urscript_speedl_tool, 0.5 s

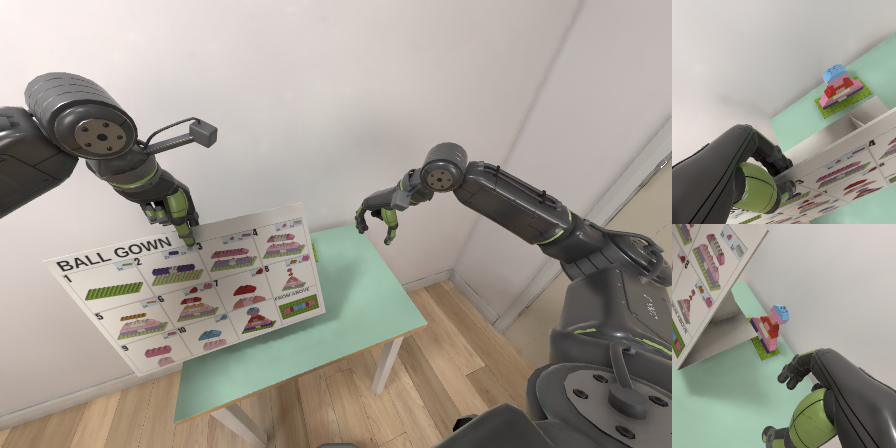R 95 355 413, 1 100 -1, -74 1 67, 54, tips 15 13 124, 24 81 125, 6 81 125, -10 41 66, -21 39 60. L -265 271 306, 10 97 -22, 38 -24 -89, 0, tips 14 -39 124, 23 -51 126, 5 -53 125, -10 -43 56, -22 -41 51. Base. Head -23 38. Camera 1366, 0 62 79, 100 0 0

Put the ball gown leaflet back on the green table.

speedl(in_tool([-0.001, 0.000, 0.000, 0.00, 0.00, 0.00]), a=5) # right
rq_move(112) # right
set_thumb([0.000, 0.000, 0.000]) # right
set_index([0.000, 0.000, 0.000]) # right
set_middle([0.000, 0.000, 0.000]) # right
set_ring([0.000, 0.000, 0.000]) # right
set_little([0.000, 0.000, 0.000]) # right
speedl(in_tool([0.001, 0.000, 0.000, 0.00, 0.00, 0.00]), a=5) # left
rq_move(255) # left
set_thumb([0.000, 0.000, 0.000]) # left
set_index([0.000, 0.000, 0.000]) # left
set_middle([0.000, 0.000, 0.000]) # left
set_ring([0.000, 0.000, 0.000]) # left
set_little([0.000, 0.000, 0.000]) # left
set_base([-0.005, -0.220, -0.097])
set_head([0.00, 0.00])
